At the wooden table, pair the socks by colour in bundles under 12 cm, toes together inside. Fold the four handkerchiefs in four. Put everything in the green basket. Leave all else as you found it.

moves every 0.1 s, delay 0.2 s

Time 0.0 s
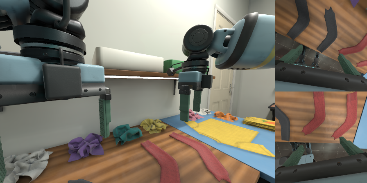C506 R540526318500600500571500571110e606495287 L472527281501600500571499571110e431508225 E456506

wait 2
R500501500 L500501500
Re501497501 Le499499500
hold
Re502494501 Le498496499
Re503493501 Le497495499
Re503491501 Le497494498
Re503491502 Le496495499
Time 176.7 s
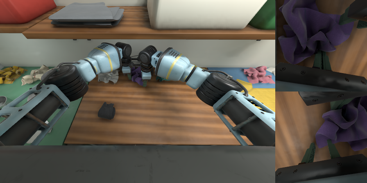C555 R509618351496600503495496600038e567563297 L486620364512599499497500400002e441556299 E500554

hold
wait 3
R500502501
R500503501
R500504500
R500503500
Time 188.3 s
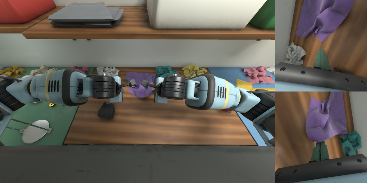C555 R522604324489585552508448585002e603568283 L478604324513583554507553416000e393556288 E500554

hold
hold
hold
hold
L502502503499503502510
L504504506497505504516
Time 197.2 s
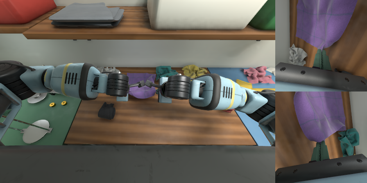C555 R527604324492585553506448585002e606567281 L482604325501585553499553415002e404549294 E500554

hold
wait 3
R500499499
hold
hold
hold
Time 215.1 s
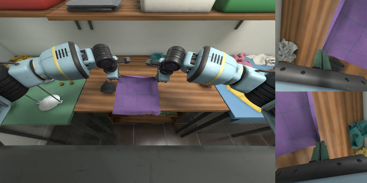C555 R528601349490590543504457590002e601554289 L470601353509590543505542410002e398549291 E500554

R501501511502500499500 L499501511502500500500
R500502513502500500500 L499501512502499500500
R500502514502501500500 L500501513502499500500
R500502513502501500500 L500501512502500500500
R500501511502500500500 L499501510502500500500
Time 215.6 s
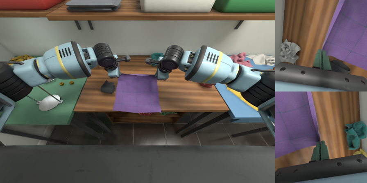C555 R528602355491589545505455589002e598555290 L470602359509589545505545411002e400549292 E500554

R500501508 L499501508
R500500506 L500500505
R500500503 L500500503
hold
hold
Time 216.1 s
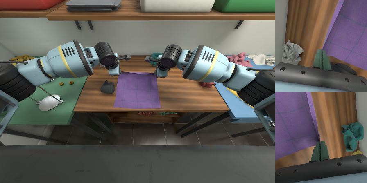C555 R528602360491588547505453588002e596555291 L470602362510588546505546411002e401550293 E500554

hold
R500497498 L500497497
R500494495 L500494493
R499491492499500500500 L499491490499500501500
R499490490498500500500 L499489487
R499490488498500499500 L499489485499500500500
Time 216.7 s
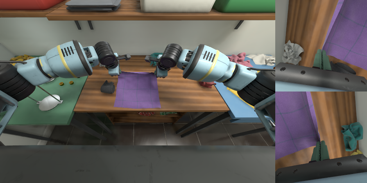C555 R528601358491588547505454588002e597554290 L470601360509588546505546411002e400549292 E500554

R499491486 L500492483499500500500
R500493485499500500500 L500494482e492492497
R500494484 L500495481e493494497
R500495483 L501495481
R500496482 L500496480499500500500
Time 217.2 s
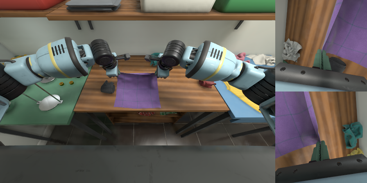C555 R527596351491589544504456590002e600552289 L470596352509589545505545411002e396546290 E500554

R500498481e507497497 L500498480
R500498481e507496497 L500498480
R500500482 L500499480
R500501483 L500501481
R500504482500500500500 L501505481
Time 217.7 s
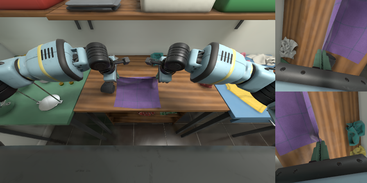C555 R527594340491589544504456590002e604551288 L470594340509589545505544410002e392545288 E500554

R500506482501500500500 L500506481501500500500
R500508482 L500508481
R500510483501500500500 L500510482501500500500
R500511484501500500500 L500511482501499500500e498502498
R500512484502500500500 L500511483502499501500e497503498
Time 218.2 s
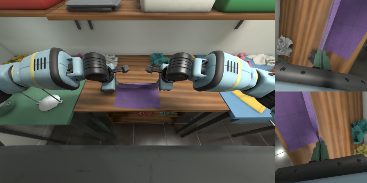C555 R527597331491589546504455589002e606554285 L470597330509589545505545411002e389548286 E500554

R500511485 L500511485502500501500
R500512486501501500500 L500513486502500500500
R500513487502501500500 L500514486
R500514487502500500500 L500514487502500500500
R500515488502500500500 L500515488502500500500
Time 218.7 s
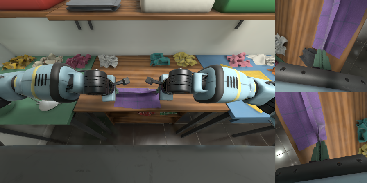C555 R527604323491587548505452588002e608558283 L470604321509587549505548413002e388552285 E500554

R500516489503500500500 L500516489503500500500
R500516490503500500500 L500516491
R500514492502500500500 L500513492502500500500
R500510494 L500511494502500500500
R500507496501500500500 L500507497
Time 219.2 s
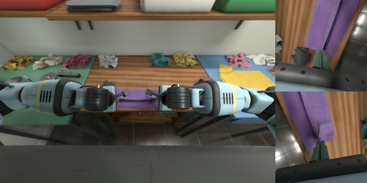C555 R527612316491585552505448585002e609564281 L470612315509585552506552415002e388558283 E500554

R500504498 L500504498
hold
hold
hold
R500502498501500500500 L500502499501499501500
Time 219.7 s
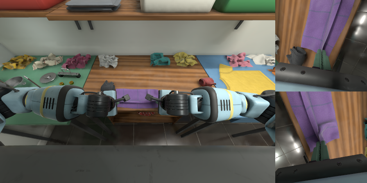C555 R527615315491584553505447585002e609566280 L470615314509584553506553415002e388560283 E500554

R500505496e500501500 L500504497502499501500
R501506495502500500500e499500500 L500505496502500500500
R500505496e500503499 L500505497
R500505495501500500500 L499505497501500500500
R500505495501500500500 L500505496502500500500
L500503498
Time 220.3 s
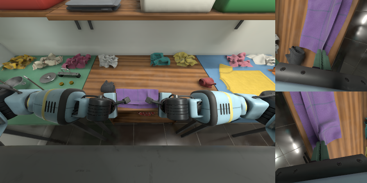C555 R527617313491583555505445583002e609567279 L470617312508583555506555417002e389562283 E500554

R500501499 Le501497501
hold
hold
hold
hold
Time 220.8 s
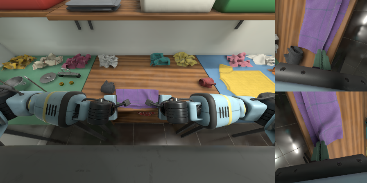C555 R527618312491582556505444583002e609568279 L470618311508582557506556418002e389562283 E500554

R501499502500500500514 L500499501500500500514
R501498503 L500498502
R500498503 L499498504
R500499503 L499498504
L500498502
hold
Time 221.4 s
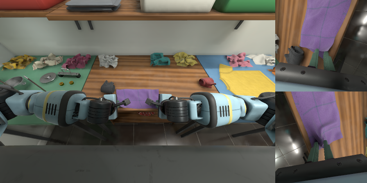C555 R527617313491583556505444583016e609567279 L470617313508582557506556418016e389561283 E500554

hold
hold
R500500496 L500500496
R500500492 L500500492500500500503
R500499490 L500499489
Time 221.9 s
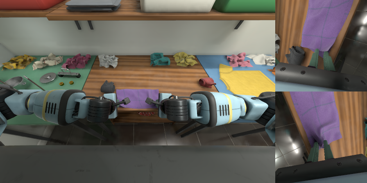C555 R527617313491582556505444583016e609567279 L470617312508582557506556418016e389561283 E500554

R500497488500501500503 L500497488
R500495488499500500500 L500496489499500500500
R500494490498500500500 L500494491497500500500
R500491492495500500500 L500491492494500500500
R500489493492499500500 L501489492492501500503
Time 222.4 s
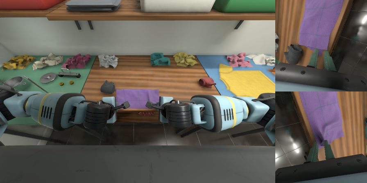C555 R527615307491583555506446584019e609567279 L470615306508583555506555416019e388562283 E500554

R500487493490499500500 L501487493490501500500
R500487494490499500503 L501487494490501499500
R500490497492499500500 L500490496491501499500
R500493498494500500500 L500493498493501500500
R500496499496500500500 L500496499
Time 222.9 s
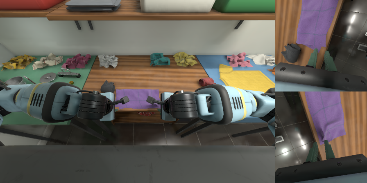C555 R527609304490591541504460591022e609562281 L470609303510591540505540408022e387556283 E500554

hold
L500500500
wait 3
L501502504500500502500
L503504508500500503500
L505506510500500504500
